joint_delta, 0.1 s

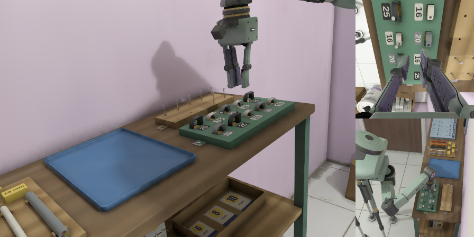R joints 76 107 -62 121 -60 103 -38, 570 -65 100, 0 1 -100, 100 1 0, 20. Torso joints 557. Base. Camera 150 525 268, 71 -62 -33, -68 -72 -13

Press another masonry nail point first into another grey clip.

R447501452401451507442500 B500500500
